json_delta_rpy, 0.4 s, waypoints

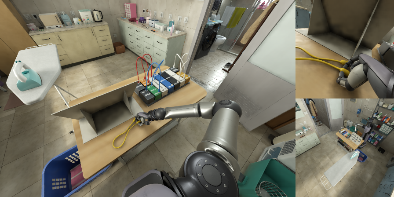R 442 -130 762, -6 54 -84, 98 17 4, 4, tips 16 27 91, 15 48 92, 5 38 52, -8 36 47. Base. Head -28 48. Camera 120 -39 1375, 59 -31 -74, -47 -88 0

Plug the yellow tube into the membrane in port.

{"arm": {"position": {"x": 0.2, "y": -0.3, "z": -2.6}, "rotation": {"roll": -0.1, "pitch": 0.0, "yaw": -0.1}, "grip": 0.00, "thumb": {"thumb_x": 0.1, "thumb_y": 4.1, "thumb_z": -2.0}, "index": {"index_x": 1.1, "index_y": -4.0, "index_z": -2.1}, "middle": {"middle_x": 0.0, "middle_y": -0.8, "middle_z": 0.9}, "ring": {"ring_x": 0.0, "ring_y": -0.5, "ring_z": 0.5}}, "base": {"forward": 0.0, "left": 0.1, "turn_left": 0.0}, "head": {"pan": 0.1, "tilt": 0.0}}
